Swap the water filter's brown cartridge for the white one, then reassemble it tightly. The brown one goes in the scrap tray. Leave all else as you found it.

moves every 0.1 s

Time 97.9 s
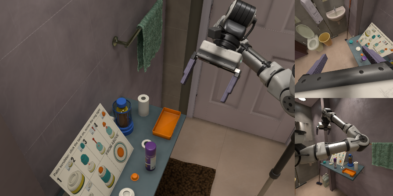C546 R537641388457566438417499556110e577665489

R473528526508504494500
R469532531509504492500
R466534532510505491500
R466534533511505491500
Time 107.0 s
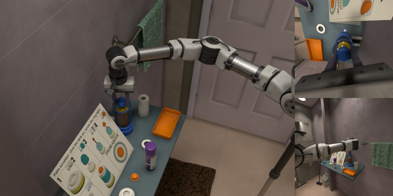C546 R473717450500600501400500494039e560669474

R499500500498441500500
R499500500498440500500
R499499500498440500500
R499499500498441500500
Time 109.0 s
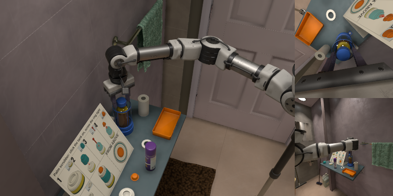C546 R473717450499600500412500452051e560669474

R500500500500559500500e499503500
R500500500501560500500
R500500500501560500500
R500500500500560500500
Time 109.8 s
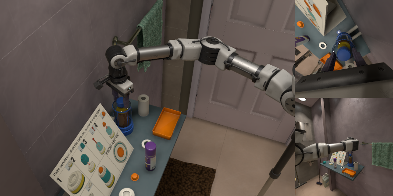C546 R473717450500600500428500570051e560669474

R500500500500500500460
R500500500500499500460
R500500500500499500460
hold
R500500500500500500460
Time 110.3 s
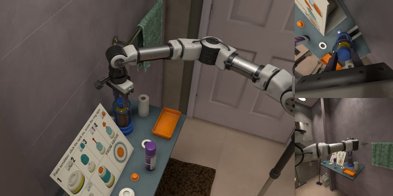C546 R473717450500600500428500569039e560669474

R500500500500500500490
R500500500500496500490
R500500500500477500490
R500500500500456500500
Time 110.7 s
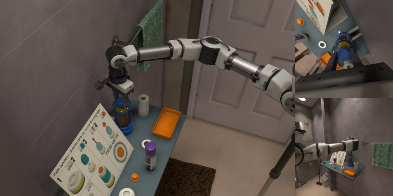C546 R473717450500600500420500560039e560669474

R500500500500444500500
R500500500499441501500e501502501
R500499500499440501500
R499499500499440501500
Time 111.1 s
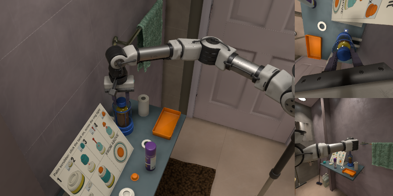C546 R473717450500600501401500483039e560669474

R499499500499441500500
R499499500498441500500
R499499500498440500500
R499499500498440500500
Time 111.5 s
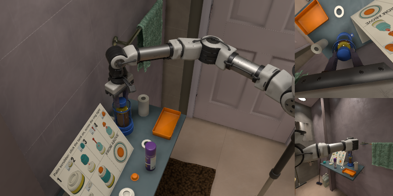C546 R473717450500600502446501416039e560668474

R499499500498441500500
R499499500498445500500
R499499500498464499500
R499500500498485499500
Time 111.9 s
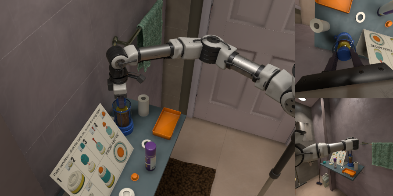C546 R473717450499600502515502401039e560668474

hold
hold
R500500500500500500500
hold
hold
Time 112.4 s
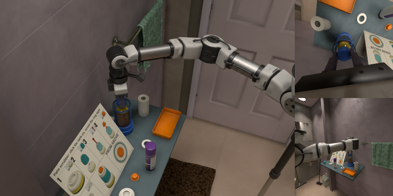C546 R473717450499600502518502402039e560668475

hold
R500500500500500500512
hold
hold
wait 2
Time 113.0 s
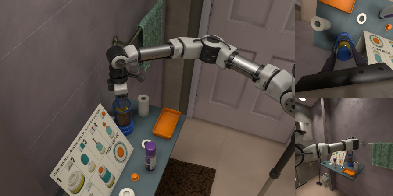C546 R473717450499600502518502402051e560668475

hold
R500500500500502500500
R499500500498519499500
R499500499498540499500
R499500499499553500500
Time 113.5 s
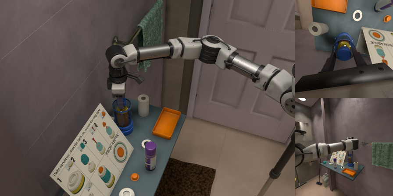C546 R473717450500600500492500400051e560668474

R500500500501557500500
R500500501501558500500
R500500500500557500500
R500500500500557500500
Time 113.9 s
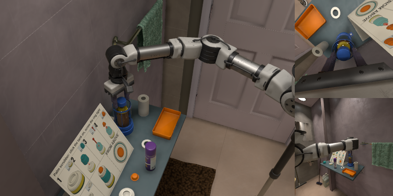C546 R473717450499600500423500437051e560667474

R500500500500557499500
R500500500501558499500e500503499
R500500500501558500500
R500500500501557500500
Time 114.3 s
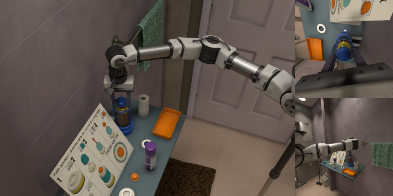C546 R473717450500600500401500513051e560668474

R500499500500557500500
R500500500500557500500
R500500500501556500500
R500500500501539499500
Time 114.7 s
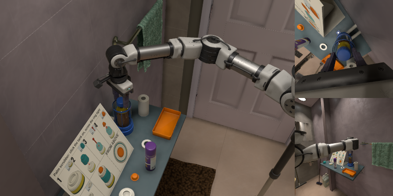C546 R473717450499600500440499580051e560668474

R500500499500518500500
R500500500
R500500500500500500460
R500500500500499500460
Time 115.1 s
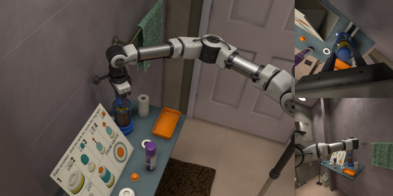C546 R473717450500600500453499588051e560667474

R500500500500500500460
R500500500500500500500
R500500500500500500460
R500500500500500500490
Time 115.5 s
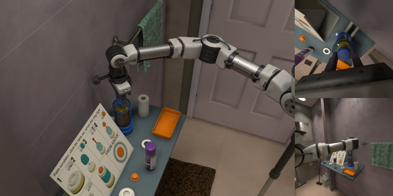C546 R473717450499600500453499588039e560667474

R500500500500498500490
R500500500500482500490
R500500500500460500500
R500500500499446500500
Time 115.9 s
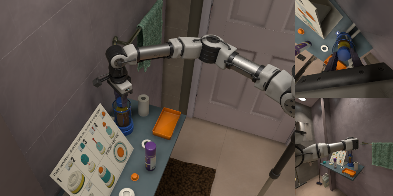C546 R473717450500600501432499573039e560667474

R500500500499443500500
R500500500499443500500
R500500500499443500500
R499500500499443500500
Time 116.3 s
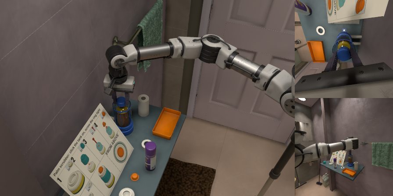C546 R473716450500600501400500502039e560667474

R499500500498443500500
R499499500498442500500
R499499500498442500500
R499499500498443499500
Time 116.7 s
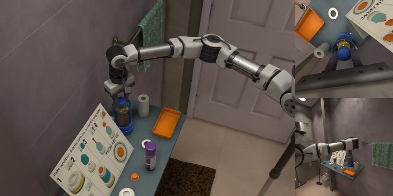C546 R473716450499600502430501429039e560667474

R499499500498443499500
R499499500498443499500
R499499500498444499512
R499499500498461499500
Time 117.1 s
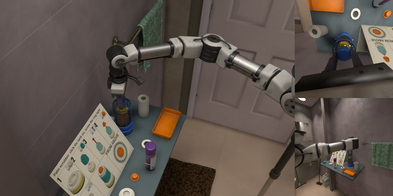C546 R473716450499600502502502400039e560667474

R499500500498482499500
hold
hold
R500500499
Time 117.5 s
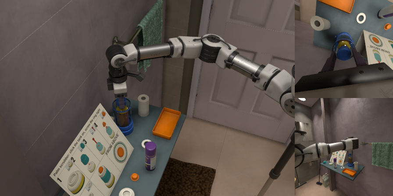C546 R473716450499600501518501402051e560667474

R500500499500502499500
R500500499500519500500e500503500
R500500500500541500500
R501500501500555500500
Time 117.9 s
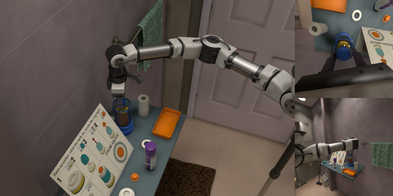C546 R473716450499600500491500400051e560668474

R500499501501559499500
R500500500501559499500
R500500499501559500500e500502500
R501500500500560500500
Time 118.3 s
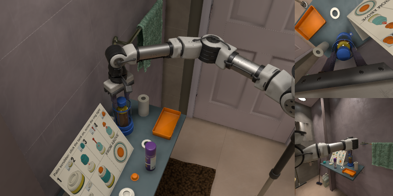C546 R473716450500600501420500439051e560667474

R501500500500560500500
R500500500501560500500
R500500500501559500500
R500500500500559500500
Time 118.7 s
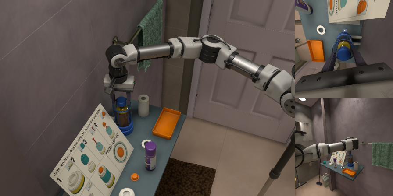C546 R473716450500600501402499519051e560667474

R500500500500558500500
R500500500500541500500
R500500500500518500500
hold
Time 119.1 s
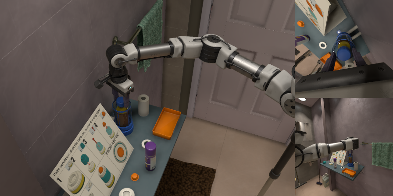C546 R473716450499600500428499569051e560667474

R500500500500500500460
R500500500500500500460
R500500500500500500460
hold
hold
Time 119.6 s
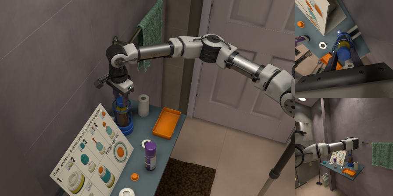C546 R473716450499600500428499569039e560667474

R500500500500500500490
R500500500500498500490
R500500500500481500490e500504500
R500499500500459500500
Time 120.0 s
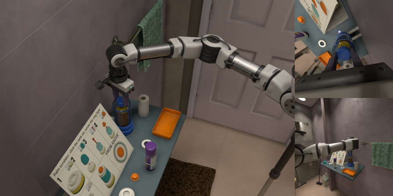C546 R473716450499600500417499556039e560667474

R500498500500445500500
R500498500499441500500
R500497500499440500500
R500497500499440500500
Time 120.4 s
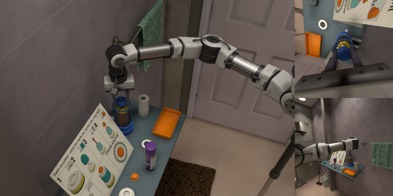C546 R473716450500600501403500477039e560667474

R500496499499441500500
R500496499499441500500
R500495500498441500500
R500495500498440500500
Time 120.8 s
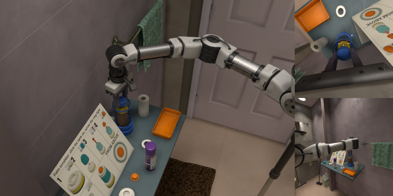C546 R473716450499600501452501413039e560667474

R500494500498440500500
R500494499498442500500
R500494499498460499500
R500494499498482499500
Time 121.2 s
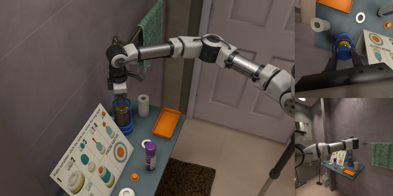C546 R473716450499600502516502401039e560667474

hold
hold
R501499500500500500500
hold
hold
hold
R500500500500500500500
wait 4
R500500500500500500512
hold
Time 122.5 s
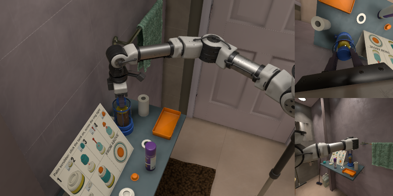C546 R473716450499600502518502402039e560667474

hold
hold
hold
hold
R500499500499509499500
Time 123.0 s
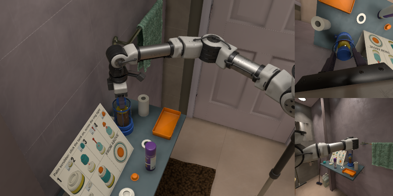C546 R473716450499600502518502402051e560667474

R500497500499526499500
R500496499499541500500
R500498499500547500500
R500500500500548500500
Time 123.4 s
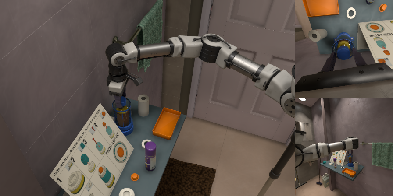C546 R473715450499600500470500405051e560666474

R500502500500547500500
R500502500500547500500
R500502500501547499500
R500501500501548499500
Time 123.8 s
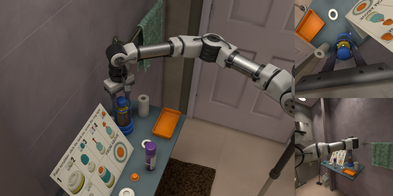C546 R473715450500600500417500444051e560666474

R500501500500548500500
R500501500500539500460
R500501500500521500460
R500500500500507500460
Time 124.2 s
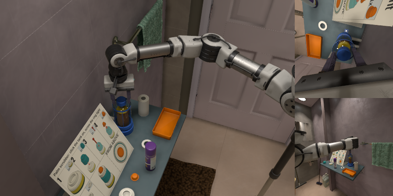C546 R473716450500600500400500492043e560666474

R500500501500501500460
R500500500500500500490
R500500500500499500490
R500499500500489500490
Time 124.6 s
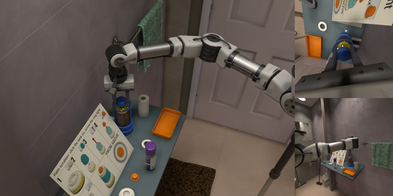C546 R473716450500600500400500492039e560666474

R500498500500467500500
R500498501500449501500
R500497500499442501500
R500496500499441501500e501503501
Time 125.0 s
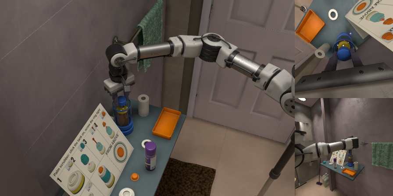C546 R473715450500600500428500430039e560666474

R500497500499441500500
R500497500500440500500
R500497500500440500500
R500497500500451500500
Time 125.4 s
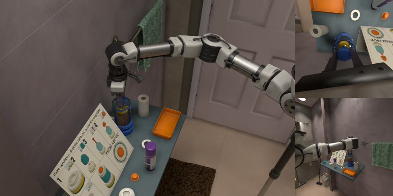C546 R473714450500600501504501400039e560666474

R500499500500473500500
hold
hold
hold
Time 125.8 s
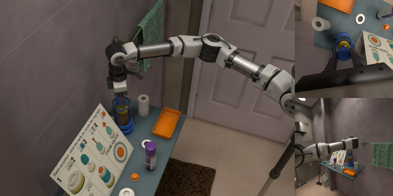C546 R473714450500600501518501402039e560666474

R500487500
R500474500
R500460500
R500454500
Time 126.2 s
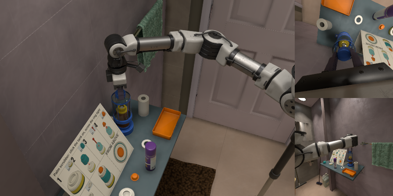C546 R473703450500600501518501402039e560661473

R500451500
R501451498500501500500
R504453488500507500500
R508457476500514500500
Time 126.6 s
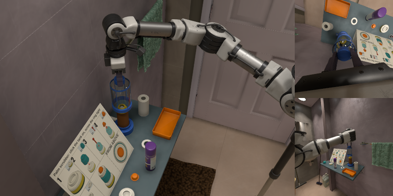C546 R474683447500600500511500401039e559651469

R513470460500518500500
R517484450500519500500
R518495444500519499500e501487495
R519499444500519499500e500486493
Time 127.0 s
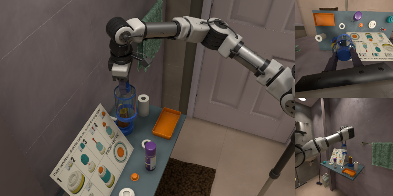C546 R481677427500600500484500401039e559645466

R519501443500519499500e497489490
R519501443500519500500
R519500443500519500500
R519501443500519500500
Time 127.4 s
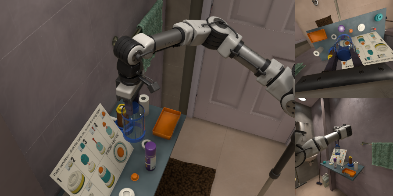C546 R489678403500600500459500409039e557641461

R519505444500519500500
R518512447500519500500e488503482
R516525453500519500500e487510485
R513538461500519500500
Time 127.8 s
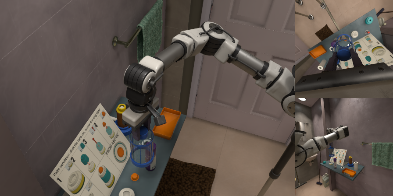C546 R497685383500600500436500423039e552642454

R509549474499519500500
R505554486499519500500
R502558494500519500500
R501558498500519500500
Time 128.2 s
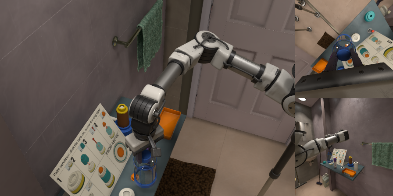C546 R498708377500600500418500443039e549650453

R500553500500517500500
R500545501500515500500
R500532500500509500500
R500520499
